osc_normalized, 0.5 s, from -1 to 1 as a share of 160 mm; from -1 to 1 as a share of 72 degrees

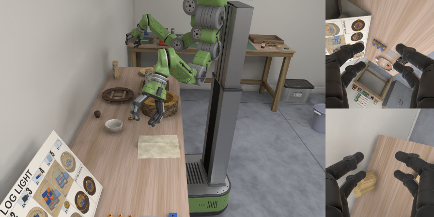R 482 -538 235, 49 -42 -77, -87 -27 -41, 50, tips 19 -33 146, 18 33 146, -18 33 146, -18 -34 147. L 405 622 251, 36 46 -81, -87 -15 -47, 51, tips 18 33 147, 18 -33 147, -18 -33 147, -18 33 147. Base. Camera 422 1497 779, -9 -87 -48, -100 8 3

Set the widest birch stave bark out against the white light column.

[0.059, 0.046, -0.006, 0.016, -0.020, 0.000, 0.19, 0.000, 0.000, 0.000, 0.000, 0.000, 0.000, 0.000, 0.000, 0.000, 0.000, 0.000, 0.000, 0.005, -0.012, 0.005, 0.000, 0.000, 0.000, 0.19, 0.000, 0.000, 0.000, 0.000, 0.000, 0.000, 0.000, 0.000, 0.000, 0.000, 0.000, 0.000, 0.000, 0.000, 0.000]
